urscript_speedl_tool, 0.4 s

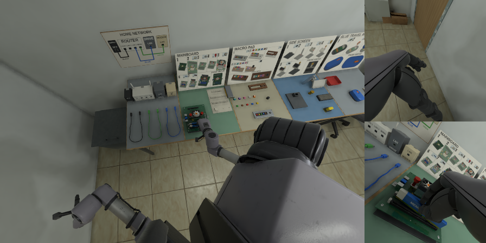R 123 854 301, -10 97 24, -16 -26 95, 0, tips 16 39 123, 21 54 125, 5 53 124, -12 43 55, -28 40 51. L -513 709 -183, -70 65 30, 2 -41 91, 96, tips 15 12 123, 26 -105 124, 5 -106 125, -16 -106 122, -40 -102 103. Base. Camera 925, 0 93 36, 100 0 0

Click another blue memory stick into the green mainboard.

speedl(in_tool([-0.003, -0.004, 0.022, 0.03, 0.03, -0.05]), a=5) # right
rq_move(255) # right
set_thumb([0.000, 0.000, 0.000]) # right
set_index([0.000, 0.000, 0.000]) # right
set_middle([0.000, 0.000, 0.000]) # right
set_ring([0.000, 0.000, 0.000]) # right
set_little([0.000, 0.000, 0.000]) # right
speedl(in_tool([0.000, 0.000, 0.000, 0.00, 0.00, 0.00]), a=5) # left
rq_move(0) # left
set_thumb([0.000, 0.000, 0.000]) # left
set_index([0.000, 0.000, 0.000]) # left
set_middle([0.000, 0.000, 0.000]) # left
set_ring([0.000, 0.000, 0.000]) # left
set_little([0.000, 0.000, 0.000]) # left
set_base([0.000, 0.000, 0.000])
